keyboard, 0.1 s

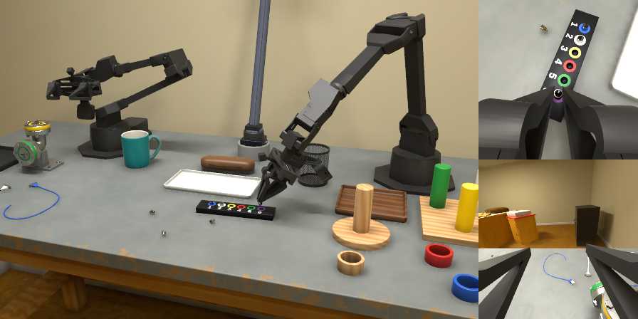R -500 293 1284, -16 12 -98, -99 2 17, 66. L 51 462 985, -49 87 -5, -9 1 100, 9. Camera 506, 0 35 94, 100 1 0

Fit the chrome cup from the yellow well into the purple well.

L> d1 f1 x3
